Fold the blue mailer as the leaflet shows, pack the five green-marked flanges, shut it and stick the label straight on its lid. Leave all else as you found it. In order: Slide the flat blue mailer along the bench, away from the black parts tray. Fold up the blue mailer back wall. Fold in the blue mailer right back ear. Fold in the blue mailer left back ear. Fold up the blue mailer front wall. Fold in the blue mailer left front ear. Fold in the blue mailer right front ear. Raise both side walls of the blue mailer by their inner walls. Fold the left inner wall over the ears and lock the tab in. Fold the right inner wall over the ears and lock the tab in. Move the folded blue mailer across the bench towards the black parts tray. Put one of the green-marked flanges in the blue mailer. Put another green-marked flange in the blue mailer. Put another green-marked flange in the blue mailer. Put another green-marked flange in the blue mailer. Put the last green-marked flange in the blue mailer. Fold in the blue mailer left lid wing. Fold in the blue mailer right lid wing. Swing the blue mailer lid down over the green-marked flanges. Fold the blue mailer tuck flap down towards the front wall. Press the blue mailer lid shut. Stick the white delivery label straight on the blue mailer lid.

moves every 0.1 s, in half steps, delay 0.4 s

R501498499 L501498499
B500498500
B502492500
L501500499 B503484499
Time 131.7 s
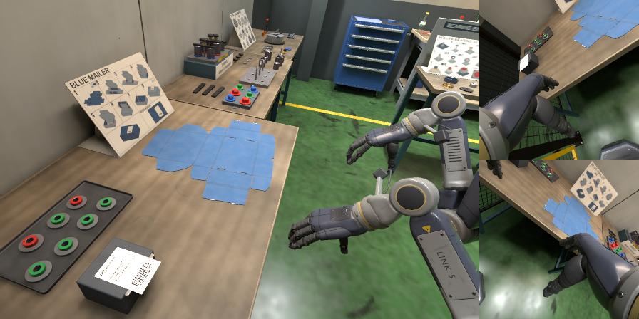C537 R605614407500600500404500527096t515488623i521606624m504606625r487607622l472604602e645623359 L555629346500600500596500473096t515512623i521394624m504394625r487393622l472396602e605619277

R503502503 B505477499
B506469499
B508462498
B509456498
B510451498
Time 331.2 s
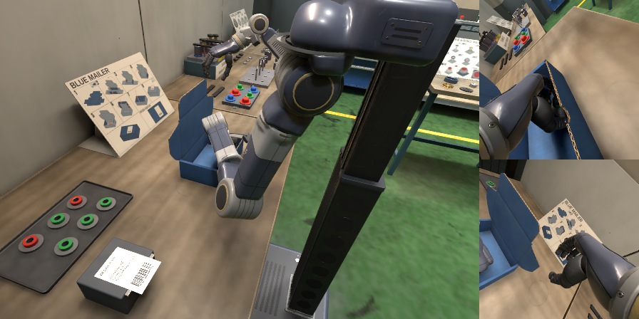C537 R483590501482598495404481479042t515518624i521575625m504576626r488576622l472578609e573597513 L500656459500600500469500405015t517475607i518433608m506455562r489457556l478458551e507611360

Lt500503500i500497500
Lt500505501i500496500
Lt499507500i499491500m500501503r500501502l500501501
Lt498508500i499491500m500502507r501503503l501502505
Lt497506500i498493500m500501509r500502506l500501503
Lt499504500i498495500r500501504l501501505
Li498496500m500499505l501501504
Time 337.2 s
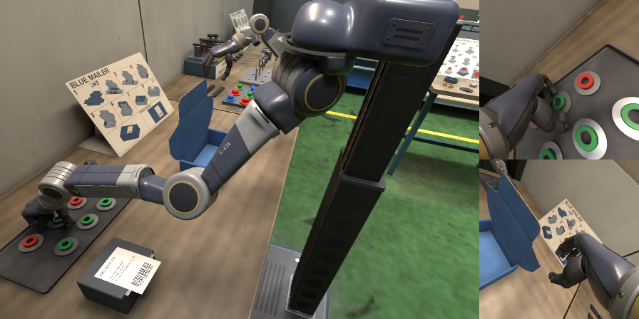C537 R483590501482598495404481479042t515518624i521575625m504576626r488576622l472578609e573597513 L383656373499600500595500468026t516482606i516426607m506457574r490460566l479461559e482594347

Li500505500
Lt500502500i500500501
Lt500496499i500502499m500500499r500500499
Lt501492498i501505498m500500497r500500497l500500497
Lt501490498i501508497l501500497
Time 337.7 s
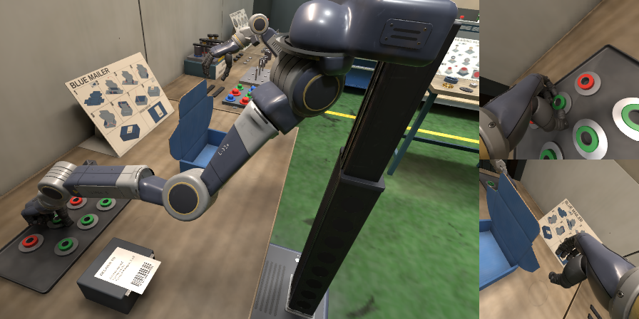C537 R483590501482598496404481479042t515518624i521575625m504576626r488576622l472578609e573597513 L383656373499600500595500468019t516478606i517432607m506457574r490460566l479461559e482594347

Lm500500497r500500497
L503498500t501491498i501509497m500500497r500500497l501499498
L503496500m500500497l501499498
L503492500m500500497r500500497l500500498
L503482500t500495498i501507498m500500497r500500497l500500498
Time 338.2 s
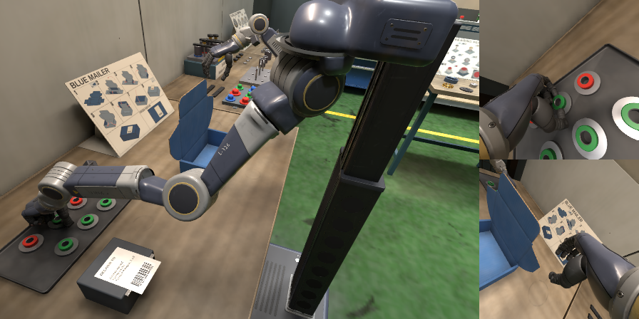C537 R483590501482598496404481479042t515518624i521575625m504576626r488576622l472578609e573597513 L383656373500600500595500468016t517476606i517434607m506457572r490460563l479461557e483594347

L504460502t500498499i501505499m500500497l500500498
L513440502500504500500m500500497r500499498l500499498
L538434509500516500500i501506498
L567440517500526500500t500497498i501507497m500499498r500499498l500499499e541520471
L599460525501538499500t500496498i501508497r500499499l500499499
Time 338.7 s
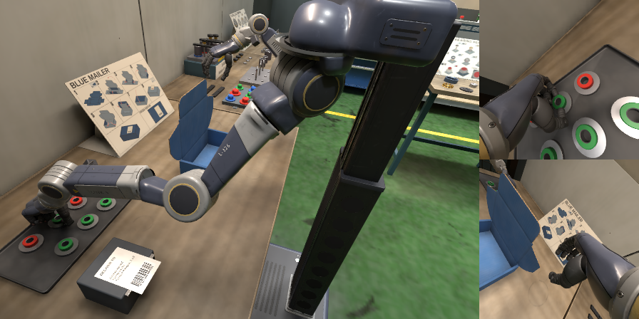C537 R483590501482598496404481479042t515518624i521575625m504576626r488576622l472578609e573597513 L383655373500600500595500468015t517475607i517433607m506456567r490460560l479460554e483595346

L620476530501548499500t500494497i502509496
L629484534501552499500m500499499r499499499
L630484535501552499500t500492497i502510495r499499499
L632484536500552497500
L632486536500552497500r500499499e566526513
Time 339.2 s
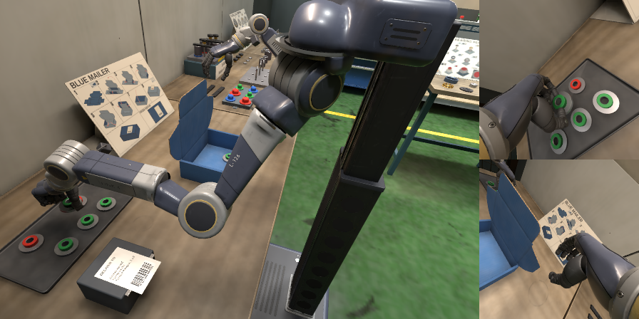C537 R483590501482598496404481479042t515518624i521575625m504576626r488576622l472578609e573597513 L397641377500600500587500451015t517475607i517433608m506456564r490459557l478459552e493600340

L630486535500552497500
L630486535500552497500
L629486536500552497500
L626486542500552497500
L617486556500554497500
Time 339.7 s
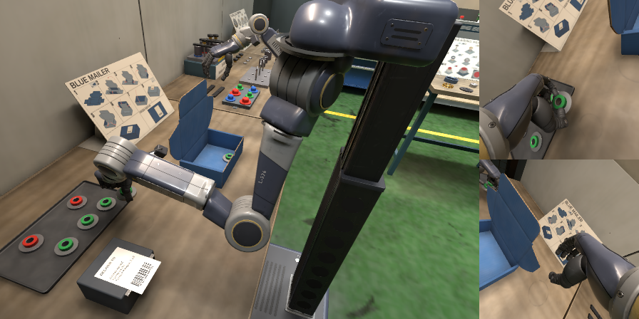C537 R483590501482598496404481479042t515518624i521575625m504576626r488576622l472578609e573597513 L432636386499600500555500416016t517475607i518433608m506455563r490458556l478458551e514610343

L602488572500554497500
L583490592500550497500
L565494609500544500500e453492461
L548500619500530500500
L535504623501518499500
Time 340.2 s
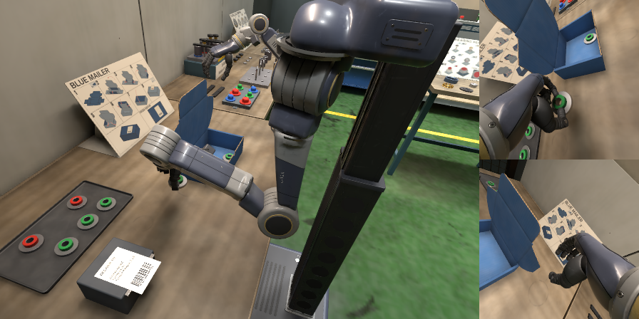C537 R483590501482598496404481479042t515518624i521575625m504576626r488576622l472578609e573597513 L465632398499600500510500400016t517475607i518433608m506455563r490457556l478458551e531615356

L527504630501512499500
L523502631501508499500
L520502628503504500500
L519502618504504499500
L516502588
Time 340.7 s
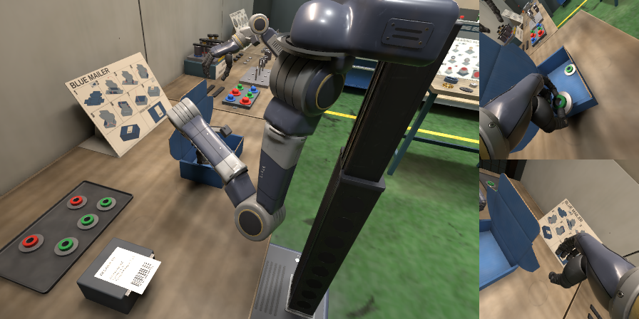C537 R483590501482598496404481479042t515518624i521575625m504576626r488576622l472578609e573597513 L481632428499600499475499403016t517475607i518433608m506455563r490457556l478458551e516612351

L510500556504502502500
L505498526
L501498507
hold
hold
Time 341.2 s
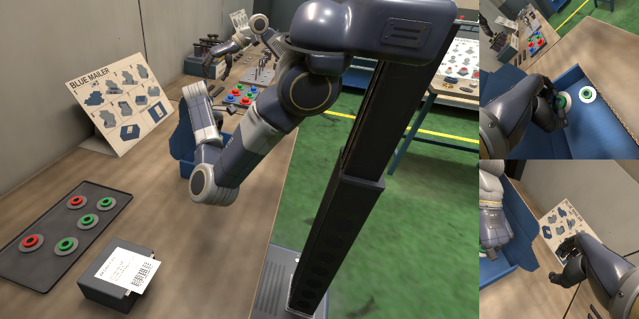C537 R483591502482598495404481479042t515518624i521575625m504576626r488576622l472578609e573597513 L486633460501600499470499405016t517475607i518433608m506455563r490457556l478458551e491604364

hold
hold
hold
L502496496
hold
L500498497
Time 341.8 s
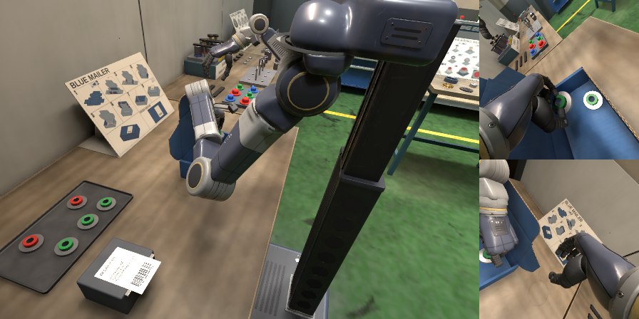C537 R483591501482598495404481479042t515518624i521575625m504576626r488576622l472578609e573597513 L487633463500600500469500405016t517475607i518433608m506455563r490457556l478458551e490603367

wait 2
L503518497
L502544496
L500568497e517512492
L500580497e519512494
L501574499
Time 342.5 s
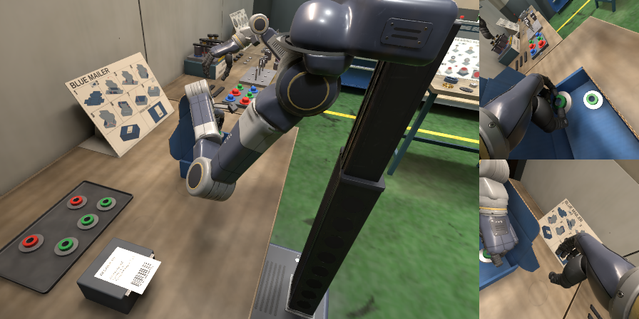C537 R483590501482598495404481479042t515518624i521575625m504576626r488576622l472578609e573597513 L486633463500600500469500405016t517475607i518433608m506455563r490457556l478458551e490603367

L500558497
L503536497
L503520497
hold
hold
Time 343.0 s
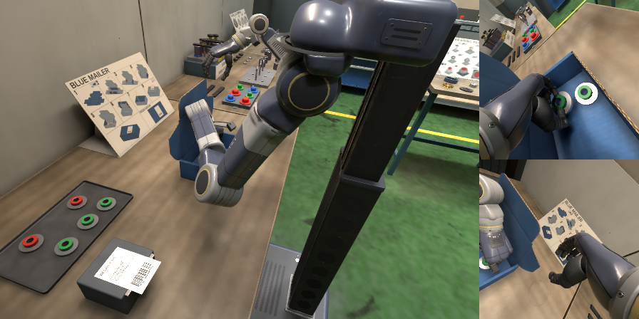C537 R483590501482598495404481479042t515518624i521575625m504576626r488576622l472578609e573597513 L486651463500600500469500405016t517475607i518433608m506455563r490457556l478458551e495606365

hold
L500502497t500494498i501507497
Lt500498499i500503499
Lt500501500i500499500
Lt500503500i500498500
Lt500504500i500497500
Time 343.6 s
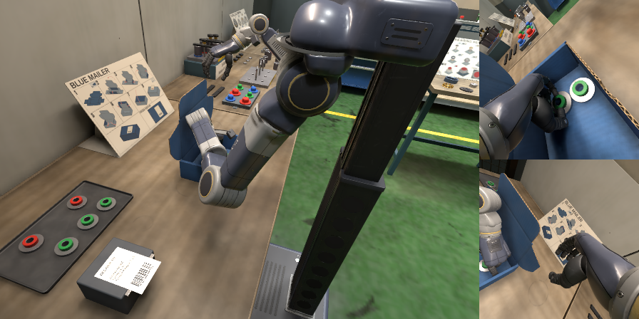C537 R483590501482598495404481479042t515518624i521575625m504576626r488576622l472578609e573597513 L486656463500600500469500405016t517475607i518433607m506455563r490457556l478458551e497607365

Lt499505500i499496500
Lt498507501i499492501m500501505r500502504l501502502
Lt497507501i498491501m500502507r500501504l500501503
Li499492501m500502507r500502507l500502506
Lt500504500m500500506
Lt502501500i500498501m500500505r500501506l501501505
Lt502497499i500502500m500500503r500500503
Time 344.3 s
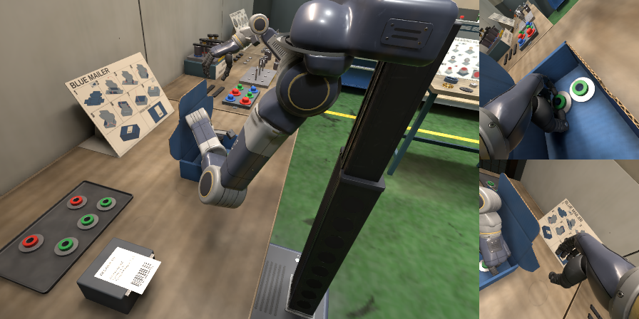C537 R483591501482598495404481479042t515518624i521575625m504576626r488576622l472578609e573597513 L486656463500600500469500405023t516480606i517428607m506455564r490458557l478459552e497607365

L501498499t501494499i500506499m500500499r500499499l501500500
L503484497t501493499i501507499m500500497r500500497l501500497
L505464493t500497500i500503500m500500497r500500497
L506438480t500502500i499496501m500500502r500500502l500500502
L509418462r500500502l500500502
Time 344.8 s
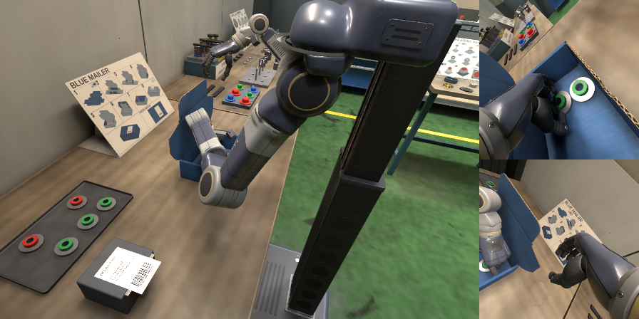C537 R483590501482598496404481479042t515518624i521575625m504576626r488576622l472578609e573597513 L486656463500600500469500405029t516484607i516423607m506457574r490460565l479461559e497607365

L504418431499498499500r500500502e520506460
L494432399499494499500r500500501l500500501e543514447
L482456375499494499500r500500501
L473474362499494499500
L466484360499490499500
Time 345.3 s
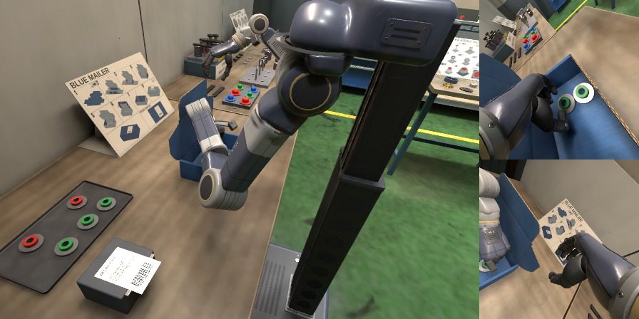C537 R483591501482598495404481479042t515518624i521575625m504576626r488576622l472578609e573597513 L487644459500600501469500405025t516481606i516425607m506457573r490460565l479461559e498607362

L462488361497484500500
L449494365497472500500
L433502369497458500500
L416514379497446500500
L400520391499436499500e486496470
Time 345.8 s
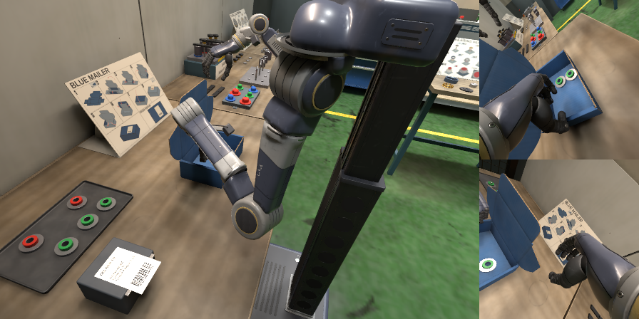C537 R483590501482598495404481479042t515518624i521575625m504576626r488576622l472578609e573597513 L482632426500600501476501403026t516482606i516424607m506457574r490460566l479461560e521613352

L385524402499432499500
L376526410497430500500
L372526417499430501500
L370524418499428501500
L372524420500428503500
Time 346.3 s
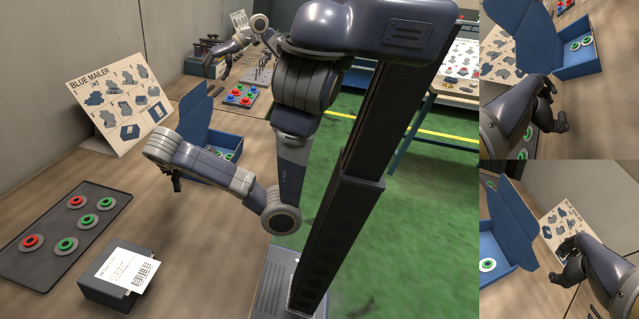C537 R483591501482598495404481479042t515518624i521575625m504576626r488576622l472578609e573597513 L461634394500600501519501402026t516482606i516424607m506456574r490460566l479461560e531615355

L372526420500430503500
L376524421500432503500
L383522426498434504500
L409516443498448504500e444474486
L439510464500466503500
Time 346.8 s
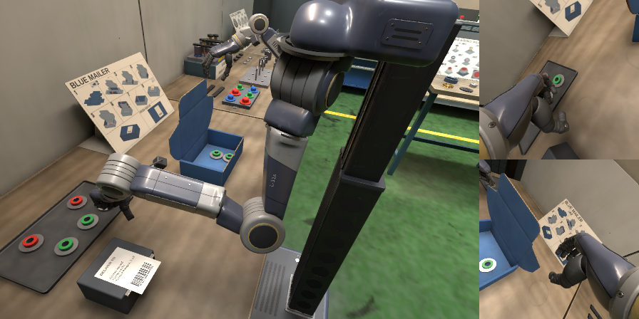C537 R483590501482598496404481479042t515518624i521575625m504576626r488576622l472578609e573597513 L427640371501600500575499434026t516482606i516424607m506456574r490460566l479461560e517610342

L468504480500482503500
L490500493
L500500497499498501500
hold
hold
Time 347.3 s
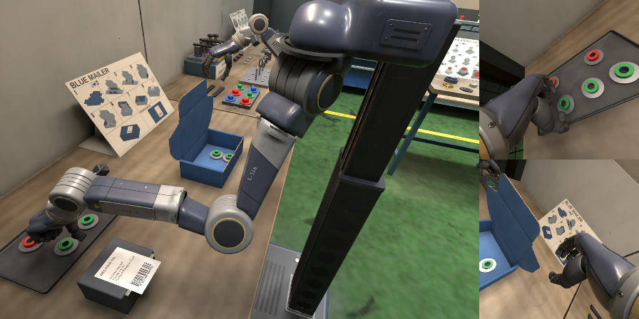C537 R483590501482598496404481479042t515518624i521575625m504576626r488576622l472578609e573597513 L400646354501600501598499479026t516482606i516424607m506456574r490460566l479461560e501603337

hold
hold
hold
L504500502
hold
hold
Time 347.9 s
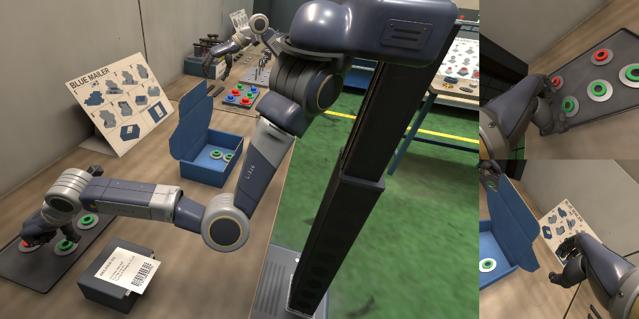C537 R483590501482598496404481479042t515518624i521575625m504576626r488576622l472578609e573597513 L398646353500600500598500482026t516482606i516424607m506456574r490460566l479461560e500603337

hold
L503508500
L503518500
L504530502
L504536502
L503534500
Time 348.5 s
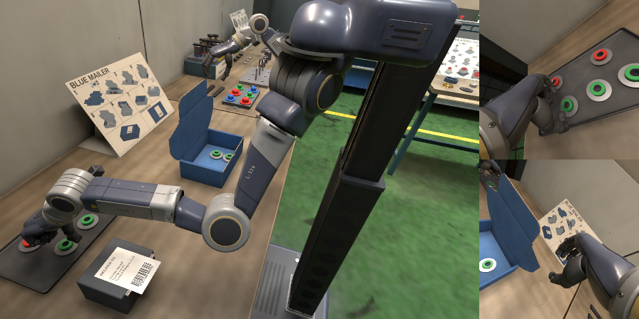C537 R483590501482598496404481479042t515518624i521575625m504576626r488576622l472578609e573597513 L398647353500600500598500482026t516482606i516424607m506456574r490460566l479461560e500603338

L503528500
L503518500
L501510499
L504510499
Li500500501
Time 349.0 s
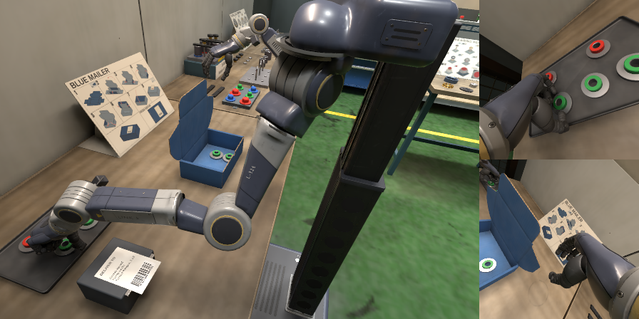C537 R483590501482598496404481479042t515518624i521575625m504576626r488576622l472578609e573597513 L399655353500600500598500482026t516482606i516424607m506456574r490460566l479461560e501604339

hold
hold
L504506499t501497500i500503501
L504502499t501496500i500504501
hold
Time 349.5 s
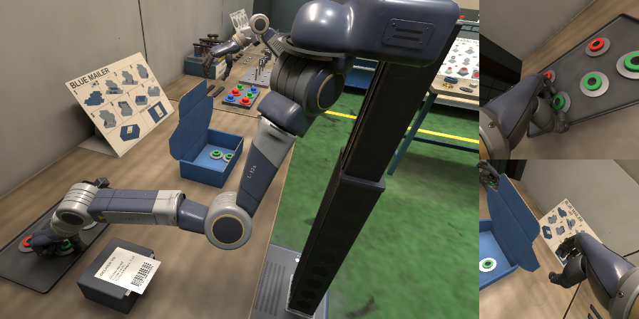C537 R483590501482598495404481479042t515518624i521575625m504576626r488576622l472578609e573597513 L399656353499600500598501483026t516482606i516425607m506457574r490460566l479461560e501604339

L504502499t500497500i500504500
Li500505500
Li500504501
Lt501497500i501504501
Li500499500
Lt500501500i500501500
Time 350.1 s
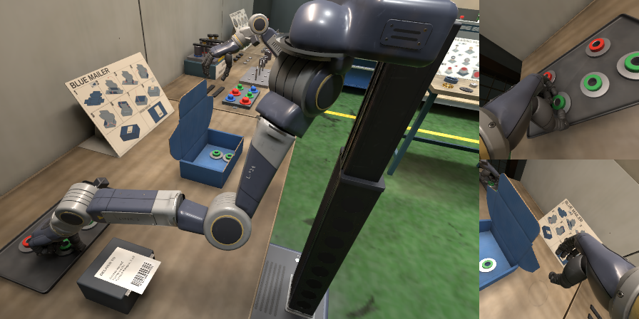C537 R483590501482598496404481479042t515518624i521575625m504576626r488576622l472578609e573597513 L398656353500600500598500482019t517477606i517429607m506457574r490460566l479461560e501604339

Lt500497499i501505499m500500499r500500499l500500499
L501500499t500494498i501508498m500500497r500500497l501500497
L501498499t500492498i501509497
L503492500t501491497i501509497m500500497r500500497l501499497
L504484499m500500497r500500497l501500497
L504462499499502501500t501490497i502510496m500500497l500500498
L510442505500506500500t500491497m500500497r500500497l500500498
